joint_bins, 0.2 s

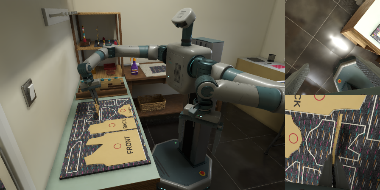R joints 93 32 -100 86 103 -87 -26, 629 -182 90, -18 4 -98, 96 -19 -19, 3. L joints 90 99 -79 132 -83 98 -112, 334 512 173, 0 0 -100, 57 -82 0, 128. Torso joints 660. Base. Camera 760 949 679, -35 -83 -44, -92 39 -1

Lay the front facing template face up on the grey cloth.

128 128 128 127 128 128 128 0 128 128 128 128 128 128 128 255 128 128 128 128
